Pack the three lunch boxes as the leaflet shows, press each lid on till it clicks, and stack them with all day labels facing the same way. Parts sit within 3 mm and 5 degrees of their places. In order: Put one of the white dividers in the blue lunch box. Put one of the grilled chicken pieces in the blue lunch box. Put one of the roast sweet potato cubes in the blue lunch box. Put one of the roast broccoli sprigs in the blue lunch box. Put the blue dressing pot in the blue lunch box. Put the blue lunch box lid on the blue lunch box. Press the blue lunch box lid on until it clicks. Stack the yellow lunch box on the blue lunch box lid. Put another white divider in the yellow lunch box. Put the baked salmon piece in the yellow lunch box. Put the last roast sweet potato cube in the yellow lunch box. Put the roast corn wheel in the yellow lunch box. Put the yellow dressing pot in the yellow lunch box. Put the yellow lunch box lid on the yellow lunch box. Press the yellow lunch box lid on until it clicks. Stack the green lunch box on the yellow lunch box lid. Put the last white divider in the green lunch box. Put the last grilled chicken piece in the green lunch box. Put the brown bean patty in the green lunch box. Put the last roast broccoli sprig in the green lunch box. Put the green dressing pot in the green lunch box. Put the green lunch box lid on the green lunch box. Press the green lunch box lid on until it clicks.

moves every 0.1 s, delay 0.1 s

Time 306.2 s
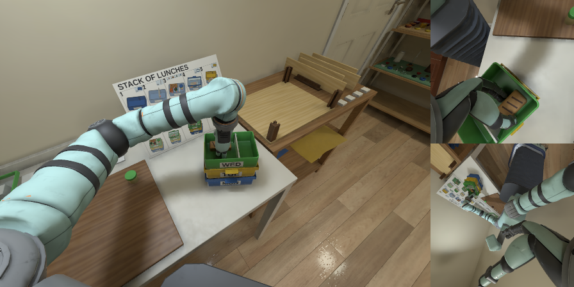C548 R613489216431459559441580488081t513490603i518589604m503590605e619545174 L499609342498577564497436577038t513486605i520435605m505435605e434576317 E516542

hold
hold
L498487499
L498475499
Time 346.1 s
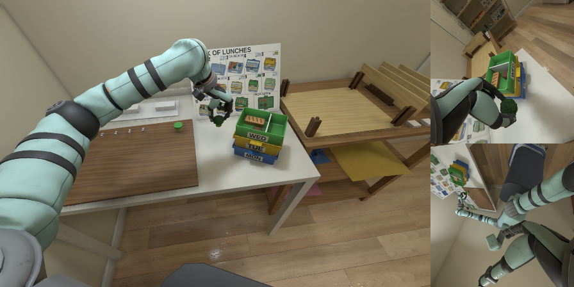C549 R613488215431459559442580488081t513490603i518589604m503590605e619545173 L501593356483598493409482463019t513483604i513440605m505462553e422563318 E516542

L545488515501495500500
L539497513501496500500
L530506510502496499500
L517512506
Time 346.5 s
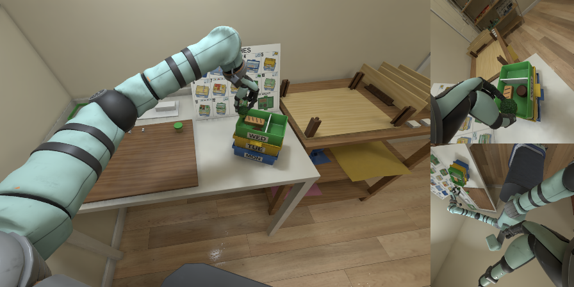C548 R613488215431459559441580488081t513490603i518589604m503590605e619545173 L520591362484598491412481457019t513483604i513440605m505462553e443560321 E516542

L506513502501499499500
L500508500
hold
hold
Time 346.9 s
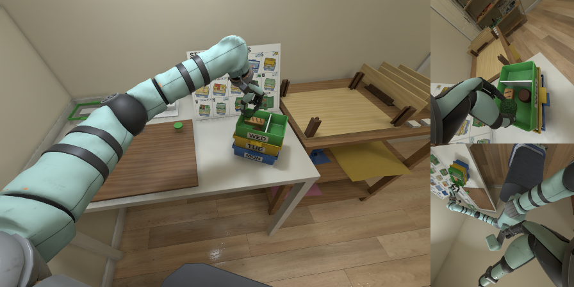C548 R613488215431459559442580488081t513490603i518589604m503590605e619545173 L523595364485598492412483455019t513483604i513440605m505462553e448562321 E516542

hold
hold
hold
L497499499
hold
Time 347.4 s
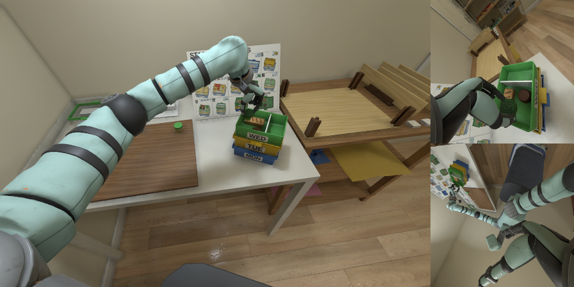C548 R613488215431459559441580488081t513490603i518589604m503590605e619545173 L523595364485598492412483455019t513483604i513440605m505462553e447562321 E516542

Lt502487497
hold
hold
L498505499500499500500
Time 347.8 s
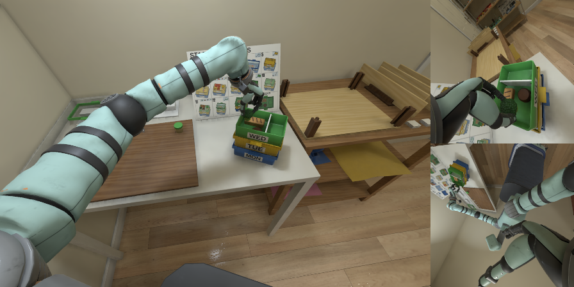C548 R613488215431459559442580488081t513490603i518589604m503590605e619545173 L523595364485599492412483455019t514482604i513440605m505462553e447562321 E516542

L498513499500497500500
L498519499
L499521499
L499519499
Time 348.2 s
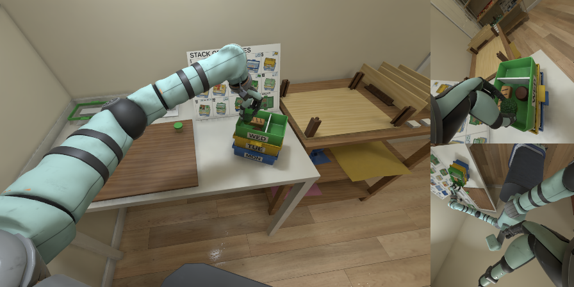C548 R613488215431459559442580488081t513490603i518589604m503590605e619545173 L523601363485598492414483453019t514482604i513440605m505462553e447565320 E516542

L499514499
L498510499
L498507499t500490498i500509498
L499503499t500497500i500503500
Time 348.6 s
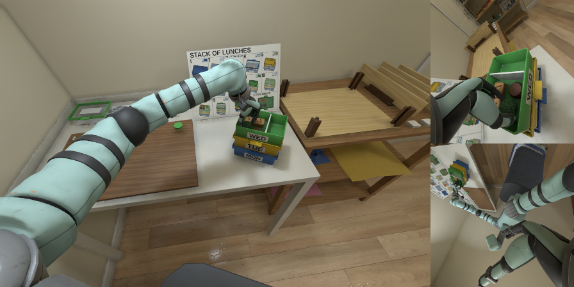C548 R613488215431459559442580488081t513490603i518589604m503590605e619545173 L523608363485598492414483453019t514482604i513440605m505462553e446569319 E516542

Lt500501500i500499500
Lt500501500i501499500
Lt500502500i500498500
Lt500502500i500498500
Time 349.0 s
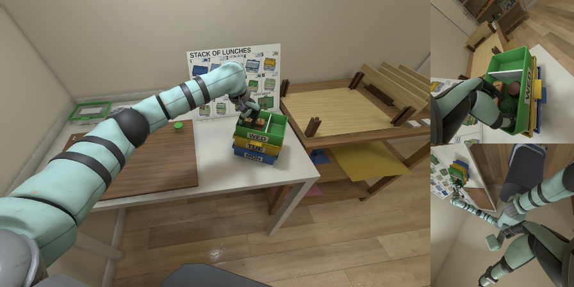C548 R613488215431459559442580488081t513490603i518589604m503590605e619545173 L523609363485598492414483453021t514484605i513439605m505462553e447570319 E516542

Lt500503500i500497500
Lm500500501
Lm500501504
Lm500502506
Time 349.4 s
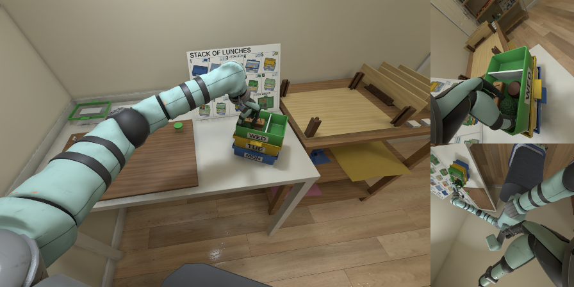C548 R613488215431459559442580488081t513490603i518589604m503590605e619545173 L523609363485598492414483453025t514487605i513435605m505462553e447570319 E516542

Lt499500500m500501506
L499498500499500502500i499499500m500500505
L499498500498500505500m500499504
L499498499497500506500
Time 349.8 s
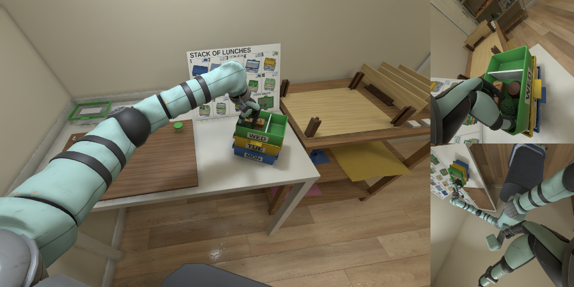C548 R613488215431459559442580488081t513490603i518589604m503590605e619545173 L523609364482598491414480453025t513487605i513435605m505464560e447570319 E516542

L499497499497500506500
L498497499497500506500
L498497498497500505500
L497497498497500505500
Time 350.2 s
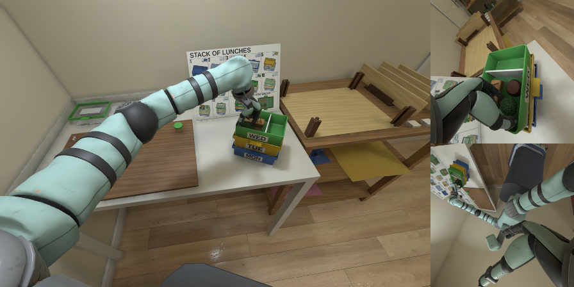C548 R613488215431459559441580488081t513490603i518589604m503590605e619545173 L522609363474595486416470454026t513487605i512434605m505463562e452566320 E516542

L497498499497500505500
L498498499498500504500
L498498499
hold
